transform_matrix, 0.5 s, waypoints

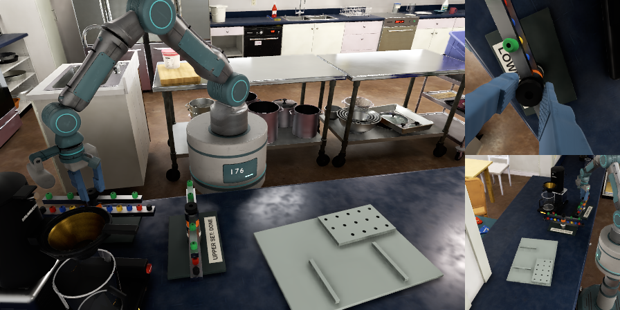R 282 -544 143, 1 0 -100, 55 -84 0, 34. Base. Camera 1120 -377 720, -81 29 -52, 34 94 -1
matrix: 0.838 0.545 0.008 0.282 0.545 -0.838 0.001 -0.544 0.007 0.004 -1.000 0.143; gripper: 0.034
base: 0.000 0.000 0.000

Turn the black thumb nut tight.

matrix: 0.910 0.415 -0.005 0.273 0.415 -0.910 0.002 -0.546 -0.004 -0.004 -1.000 0.143; gripper: 0.030
